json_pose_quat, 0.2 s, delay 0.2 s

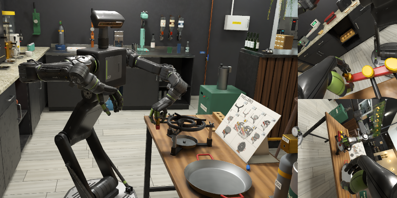R 404 -428 312, 42 2 -91, 15 98 9, 27, tips 15 26 125, 21 68 126, 4 68 125, -13 69 122, -27 70 109. L 456 -79 169, 0 1 -100, 68 73 1, 32, tips 15 -24 124, 24 -70 125, 6 -70 125, -10 -40 65, -22 -39 58. Base. Camera 1130 -1421 734, -46 84 -28, 87 49 5
{"right": {"position": [0.404, -0.428, 0.312], "rotation": [0.211, 0.086, 0.973, 0.029], "gripper": 0.027, "thumb": [0.015, 0.026, 0.125], "index": [0.021, 0.068, 0.126], "middle": [0.004, 0.068, 0.125], "ring": [-0.013, 0.069, 0.122], "little": [-0.027, 0.070, 0.109]}, "left": {"position": [0.456, -0.079, 0.169], "rotation": [0.001, -0.365, -0.931, -0.004], "gripper": 0.032, "thumb": [0.015, -0.024, 0.124], "index": [0.024, -0.070, 0.125], "middle": [0.006, -0.070, 0.125], "ring": [-0.010, -0.040, 0.065], "little": [-0.022, -0.039, 0.058]}, "base": [0.000, 0.000, 0.000]}

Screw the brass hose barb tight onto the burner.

{"right": {"position": [0.404, -0.427, 0.313], "rotation": [0.212, 0.085, 0.973, 0.029], "index": [0.021, 0.069, 0.125]}, "left": {"position": [0.454, -0.080, 0.169], "rotation": [0.000, -0.003, -1.000, -0.002], "middle": [0.006, -0.071, 0.125], "ring": [-0.010, -0.040, 0.066], "little": [-0.021, -0.039, 0.059]}}
